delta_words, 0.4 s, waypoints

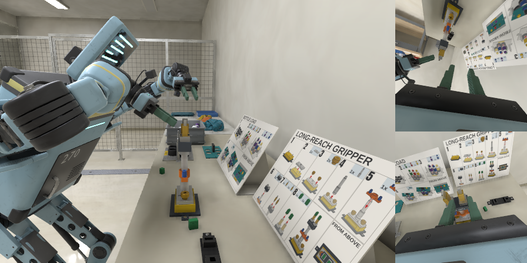R -79 105 685, 81 59 5, 6 -1 -100, 29. L -26 39 950, 30 57 -76, 93 0 37, 31. Base. Camera 407, 0 20 98, 100 -1 0

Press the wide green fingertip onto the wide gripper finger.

R down 40 near 59 ccw 4 open 17 B500500500
